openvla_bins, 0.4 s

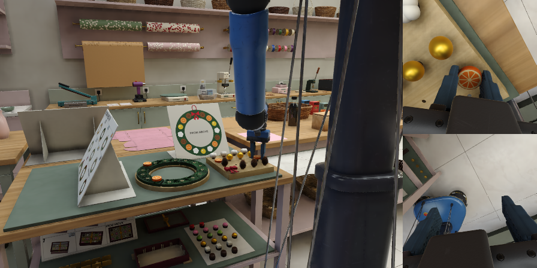R 713 -71 1324, 1 97 24, 100 -3 8, 94. L 257 101 1269, 1 97 24, 90 9 -42, 35. Base. Camera 466, -1 -97 -24

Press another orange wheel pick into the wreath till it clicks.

128 128 128 128 128 128 255 113 95 111 128 128 128 0 128 128 128
